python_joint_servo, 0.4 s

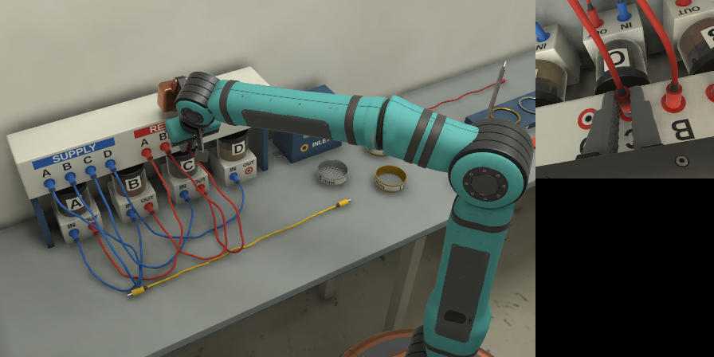R joints -44 -2 100 -20 59 43, 587 415 208, 49 7 -87, -13 99 0, 12. Camera -466 633 1056, 69 -27 -67, -36 -93 1
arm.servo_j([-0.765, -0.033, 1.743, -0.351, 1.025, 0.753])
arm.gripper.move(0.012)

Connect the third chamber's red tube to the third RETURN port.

arm.servo_j([-0.756, -0.022, 1.733, -0.350, 1.020, 0.746])
arm.gripper.move(0.000)
